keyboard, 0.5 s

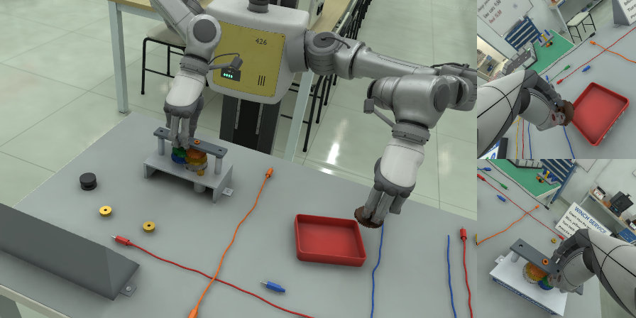R -62 528 745, 1 100 0, -34 0 -94, 23, tips 16 32 134, 25 72 135, 6 71 135, -11 47 60. L 320 520 547, 0 100 0, 36 0 93, 9, tips 16 -37 134, 26 -63 136, 7 -61 135, -11 -46 63. Camera 648, 7 61 79, 99 -11 0

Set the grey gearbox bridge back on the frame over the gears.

R> f5 s1 x14 L> x9
